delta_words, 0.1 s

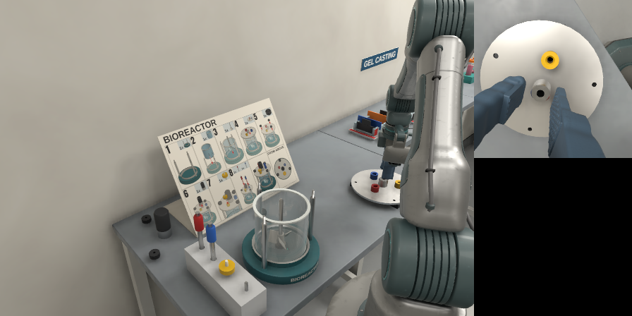R 443 624 959, 0 100 0, -27 0 -96, 35. Base. Camera 698, -2 49 87, 100 4 0

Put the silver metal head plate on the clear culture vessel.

R right 2 down 23 near 1 B500500500
